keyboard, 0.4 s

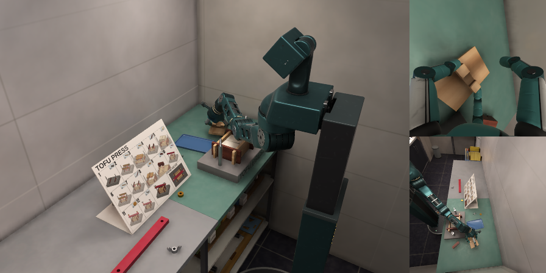R 72 937 1684, 15 74 65, 93 -34 17, 83, tips 0 -45 152, 48 28 153, -42 24 152. Base. Camera 1001, 0 53 85, 100 1 0

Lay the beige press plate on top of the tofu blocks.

> r37 x15
